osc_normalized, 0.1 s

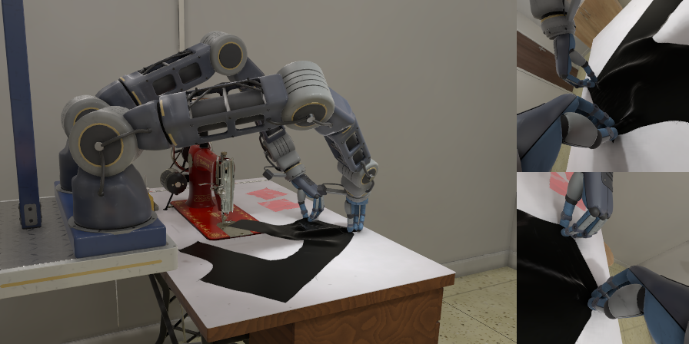R 826 -34 15, 2 2 -100, 64 77 3, 0, tips 16 35 104, 17 47 106, 4 44 104, -10 44 101. L 769 89 14, 0 0 -100, -57 82 0, 0, tips 14 -34 104, 18 -46 105, 3 -45 104, -10 -44 101. Camera 46 -1087 455, 42 88 -22, 90 -43 1

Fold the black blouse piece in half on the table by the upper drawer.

[0.008, -0.008, 0.068, 0.000, 0.000, 0.000, 1.00, 0.000, 0.000, 0.000, 0.000, 0.000, 0.000, 0.000, 0.000, 0.000, 0.000, 0.000, 0.000, 0.005, -0.005, 0.068, 0.000, 0.000, 0.000, 1.00, 0.000, 0.000, 0.000, 0.000, 0.000, 0.000, 0.000, 0.000, 0.000, 0.000, 0.000, 0.000]
